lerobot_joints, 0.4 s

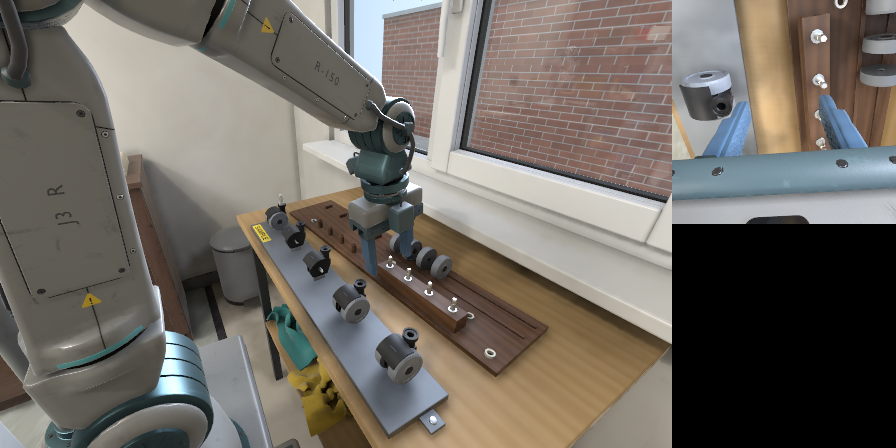R joints -5 -2 10 123 -1 52 -80, 424 92 109, 13 1 -99, 99 10 13, 64. Torso joints 286. Camera 161 -264 407, 37 80 -47, 90 -43 -3
{"j1.pos": -5.1, "j2.pos": -1.7, "j3.pos": 9.7, "j4.pos": 122.6, "j5.pos": -1.2, "j6.pos": 51.5, "j7.pos": -80.5, "grip.pos": 58, "t1.pos": 286.4}

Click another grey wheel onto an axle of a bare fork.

{"j1.pos": -7.1, "j2.pos": 12.1, "j3.pos": 10.9, "j4.pos": 108.7, "j5.pos": -4.7, "j6.pos": 51.7, "j7.pos": -77.3, "grip.pos": 58, "t1.pos": 286.4}
